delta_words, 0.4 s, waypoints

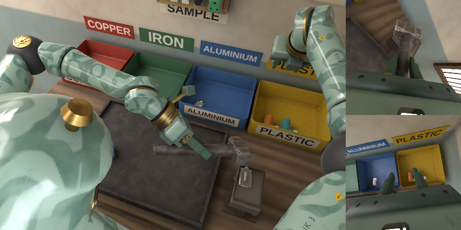R 318 458 568, 16 86 48, 96 -1 -30, 48. L 80 549 348, 72 62 -32, 10 -54 -84, 29. Base. Camera 711, 0 76 65, 100 0 0

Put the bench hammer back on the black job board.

R up 1 L left 4 down 17 away 14 tipaway 6 ccw 11 tipleft 1 close 29 B500500500
